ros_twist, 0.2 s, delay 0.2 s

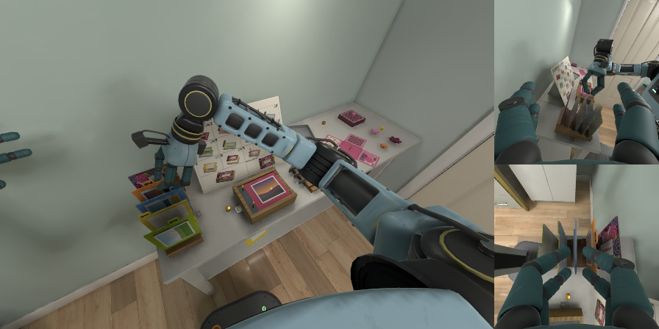R 435 67 240, -3 53 -85, 99 15 6, 16, tips 19 -16 132, 19 16 131, -19 16 131, -19 -16 131. L 473 304 363, 22 -97 -15, -93 -25 26, 112, tips 19 66 131, 19 -66 131, -19 -66 131, -19 66 131. Base. Head -20 49. Camera 127 -25 591, 62 -23 -75, -34 -94 0

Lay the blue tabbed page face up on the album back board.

right_twist: {linear: {x: -0.003, y: 0.011, z: -0.026}, angular: {x: 0.00, y: 0.00, z: 0.00}}
right_gripper: {position: 0.016}
right_thumb: {thumb_x: 0.000, thumb_y: 0.000, thumb_z: 0.000}
right_index: {index_x: 0.000, index_y: 0.000, index_z: 0.000}
right_middle: {middle_x: 0.000, middle_y: 0.000, middle_z: 0.000}
right_ring: {ring_x: 0.000, ring_y: 0.000, ring_z: 0.000}
left_twist: {linear: {x: 0.000, y: 0.000, z: 0.000}, angular: {x: 0.00, y: 0.00, z: 0.00}}
left_gripper: {position: 0.112}
left_thumb: {thumb_x: 0.000, thumb_y: 0.000, thumb_z: 0.000}
left_index: {index_x: 0.000, index_y: 0.000, index_z: 0.000}
left_middle: {middle_x: 0.000, middle_y: 0.000, middle_z: 0.000}
left_ring: {ring_x: 0.000, ring_y: 0.000, ring_z: 0.000}
cmd_vel: {linear: {x: 0.000, y: 0.000}, angular: {z: 0.00}}
head: {pan: 0.00, tilt: 0.00}
